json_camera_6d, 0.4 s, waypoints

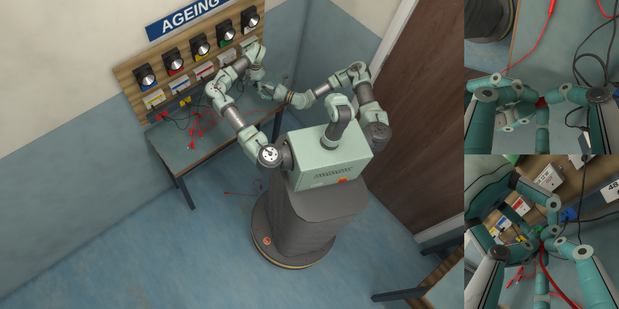R 138 -349 1650, -90 -36 24, 19 18 96, 7, tips 0 -12 147, 11 7 146, -8 6 147. L 116 -352 1659, 4 45 89, -99 -7 8, 11, tips 0 13 130, 11 -6 131, -13 -6 131. Base. Camera 2298, -3 -45 -89
{"right": {"position": [0.138, -0.349, 1.650], "rotation": [0.394, -0.914, 0.096, 0.189, 0.183, 0.965], "gripper": 0.007, "thumb": [0.000, -0.012, 0.147], "index": [0.011, 0.007, 0.146], "middle": [-0.008, 0.006, 0.147]}, "left": {"position": [0.116, -0.352, 1.659], "rotation": [-0.102, 0.891, -0.443, -0.994, -0.073, 0.081], "gripper": 0.011, "thumb": [0.000, 0.013, 0.130], "index": [0.011, -0.006, 0.131], "middle": [-0.013, -0.006, 0.131]}, "base": [0.000, 0.000, 0.000]}

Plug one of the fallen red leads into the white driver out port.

{"right": {"position": [0.138, -0.349, 1.650], "rotation": [0.398, -0.912, 0.101, 0.192, 0.190, 0.963], "gripper": 0.000, "thumb": [0.000, -0.004, 0.144], "index": [0.004, 0.002, 0.143], "middle": [0.000, -0.001, 0.142]}, "left": {"position": [0.116, -0.353, 1.659], "rotation": [-0.101, 0.891, -0.443, -0.994, -0.073, 0.080], "gripper": 0.018, "thumb": [0.000, 0.018, 0.131], "index": [0.015, -0.009, 0.131], "middle": [-0.017, -0.008, 0.131]}, "base": [0.000, 0.000, 0.000]}
